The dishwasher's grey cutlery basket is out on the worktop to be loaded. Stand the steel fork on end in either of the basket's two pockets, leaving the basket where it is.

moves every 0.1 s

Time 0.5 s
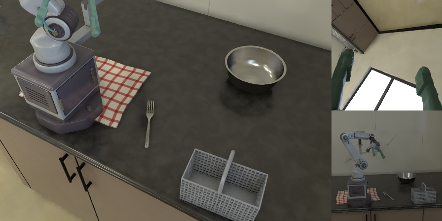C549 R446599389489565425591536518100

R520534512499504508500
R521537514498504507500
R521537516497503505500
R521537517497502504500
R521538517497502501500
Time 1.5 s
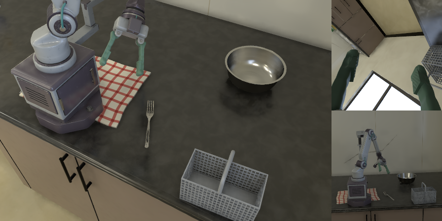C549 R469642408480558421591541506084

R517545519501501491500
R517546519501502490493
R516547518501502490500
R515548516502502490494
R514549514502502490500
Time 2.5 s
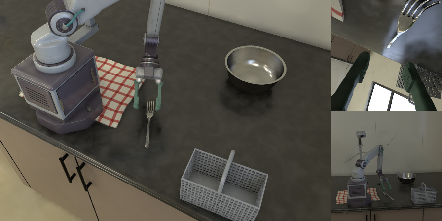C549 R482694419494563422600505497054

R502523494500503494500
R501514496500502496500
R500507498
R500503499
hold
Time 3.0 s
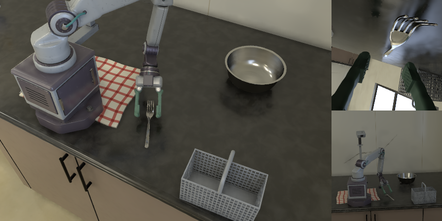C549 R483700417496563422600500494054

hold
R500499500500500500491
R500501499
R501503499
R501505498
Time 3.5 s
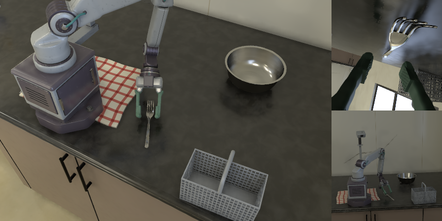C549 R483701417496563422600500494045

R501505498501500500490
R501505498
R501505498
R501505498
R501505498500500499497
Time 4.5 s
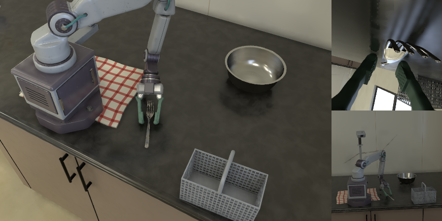C549 R483707416496563423600500494032

R500506500
R500500500
hold
hold
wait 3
R500500500500500500468
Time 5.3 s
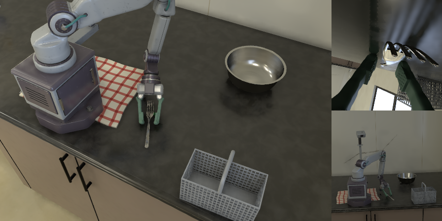C549 R484707416496563423600500494032

hold
hold
hold
hold
hold
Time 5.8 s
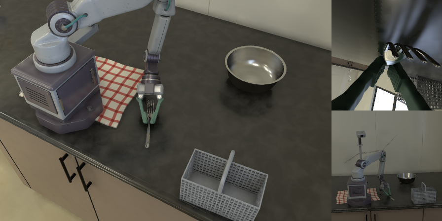C549 R484707416496563423600500494005

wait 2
R500494499500501499500
R502487497500502498500
R505477493499503495500
R508466490499504492500
R513457485499506488500
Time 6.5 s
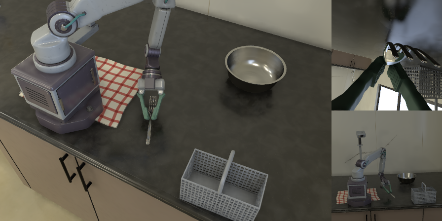C549 R486697413497563423599492490005

R516452479499508485500
R518451474499509483500
R521452472499509481500
R522453469500510480500
R523455468501511479500
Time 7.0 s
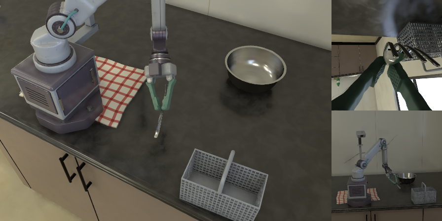C549 R496671399505563422588461474005

R524458466504511478500
R524461464507512476500
R523466463513514474500
R523472465519514472500
R520479469524513472500
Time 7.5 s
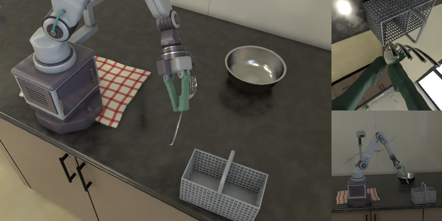C549 R509651379518573434552436444005

R516486473527512472500
R513493478528511472500
R510498482526511473500
R507500486521509478500
R505502490516507483500
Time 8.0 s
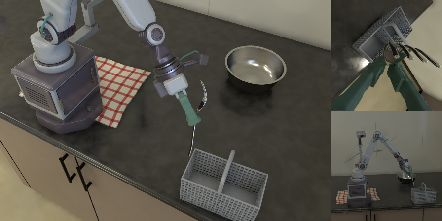C549 R514647367546581465508457410005

R504502492514507485500
R503504491513508484500
R502507489514510481500
R501508488515511479500
R500507489512511482500
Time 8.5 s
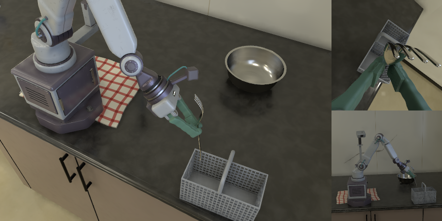C549 R515650361568569476482484403005

R500506490509509486500
R500505493505507491500
R500503496503504495500
hold
hold
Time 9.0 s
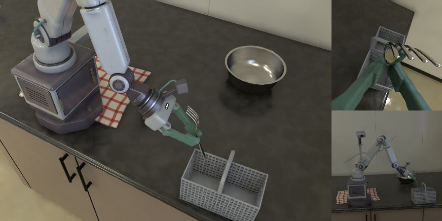C549 R515652358575561474470497405005

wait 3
R501500501
hold
R500500501
hold
hold
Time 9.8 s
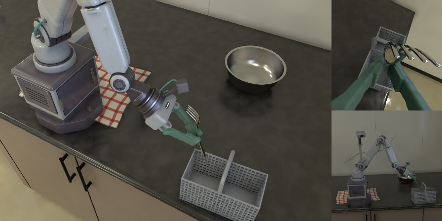C549 R516652358575561474470497405005

R502505499501500501500
R504512498502500504500
R509522497504500509500
R513529496506500512500
R513528495506500513500
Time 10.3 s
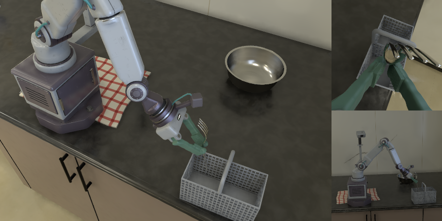C549 R520663356566572480471500404005

R511524494505500512500
R509519495503501509500
R507515496503501507500
R506513497503500506500
R506513498502500506500
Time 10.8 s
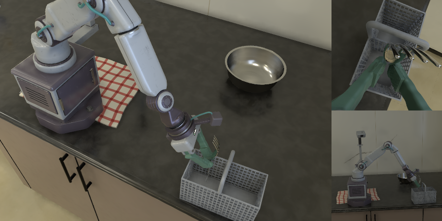C549 R524673354553583484470501405005

R506513498502500505500
R505514498502500504500
R503515498502501503500
R502514499501501502500
R501511500
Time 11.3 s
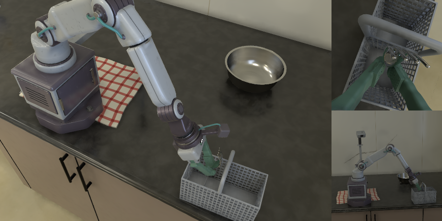C549 R526681353548587486469502405005

R500507500
hold
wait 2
R500500500
hold
hold
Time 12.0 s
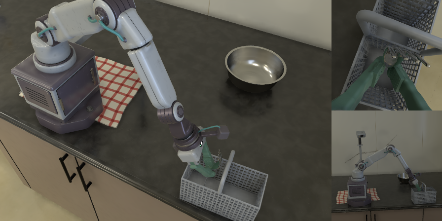C549 R526682353548587486469502405005

hold
hold
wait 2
R502500498498499498500
R503500496497498497500
R502502497498499498500
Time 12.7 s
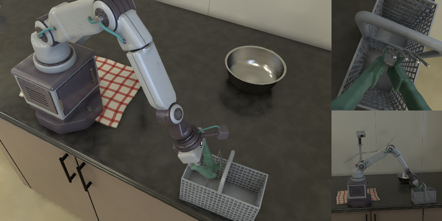C549 R527682352550585485471500404005

R501504499
R500505500
R500505500
R500500500
hold
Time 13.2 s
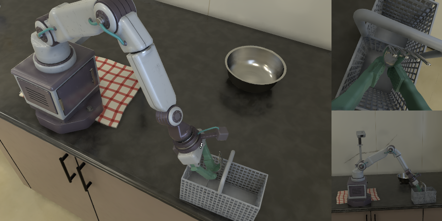C549 R527683352551585485471500404005

hold
hold
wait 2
R500500500500500500530
hold
hold
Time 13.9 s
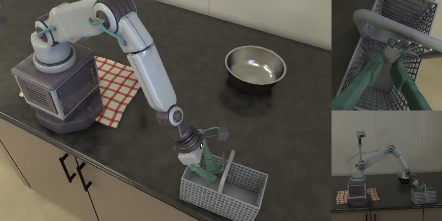C549 R527683352551585485471500404023

hold
hold
hold
R499498500
R496494501
R491488503499500499500
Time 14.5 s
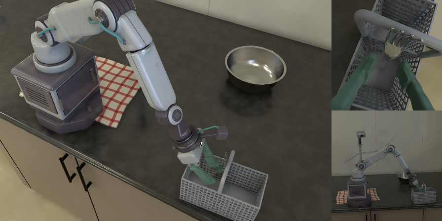C549 R526682352551585484471500404036

R485482505499500498500
R481476507499500496511
R480474508499500494500
R480473508498500492520
R480473507497499490500
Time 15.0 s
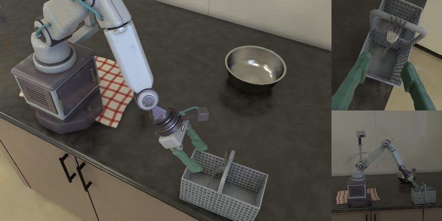C549 R517669356559579482470500405057

R481474506497499489512
R484477505497500489500
R488482504497500490512
R493489503498500493500
R496494501499500496500
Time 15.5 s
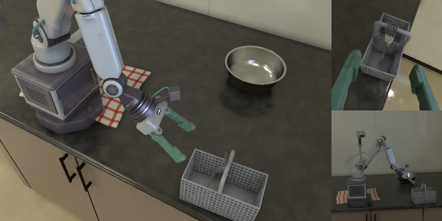C549 R509657359572566478471500404080

hold
hold
hold
hold
hold
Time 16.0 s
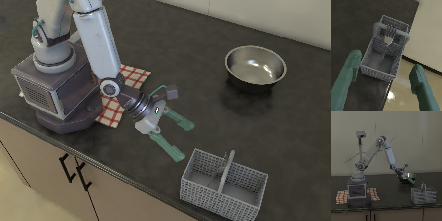C549 R509657359573564478471500404080

hold
hold
hold
hold
hold
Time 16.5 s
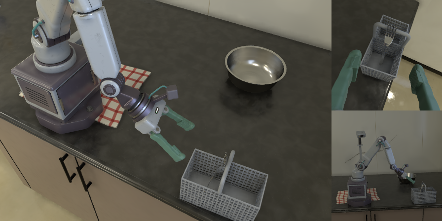C549 R509657359573565478471500404080

done
